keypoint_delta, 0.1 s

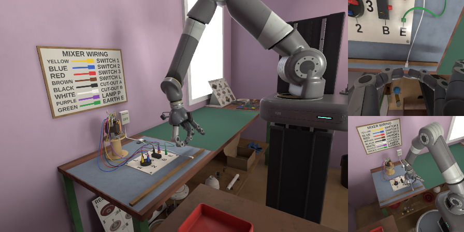R 29 347 829, 15 99 -6, 58 -4 81, 9, tips 0 -17 158, 30 122 160, 0 15 160, -30 123 159. Base. Camera 424, -2 25 97, 100 7 0

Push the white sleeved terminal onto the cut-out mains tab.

R501518506526490473531491481t500500500i500504496m500500501r500502498 B500500500
